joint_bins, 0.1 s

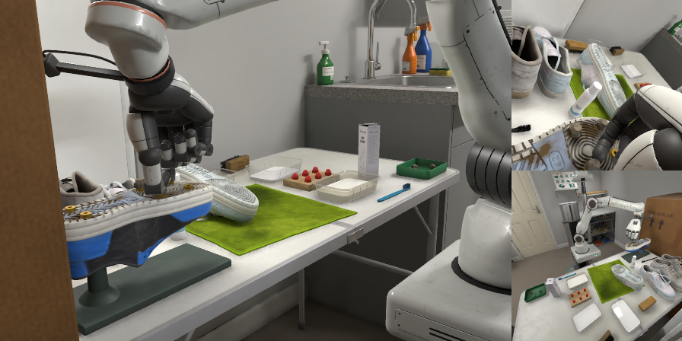R joints -60 23 83 -72 113 80, 447 402 857, 2 -3 -100, 60 -80 4, 1, tips 24 49 155, 26 80 157, 9 62 98, -14 58 87, -30 57 79. Torso joints 282. Base. Camera -164 844 1072, 66 -71 -24, -73 -68 -3

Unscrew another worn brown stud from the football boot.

128 119 140 133 108 125 0 128 129 127 128 128 128 128 128 127 128 128 127 128 128 127 128 128 128 128
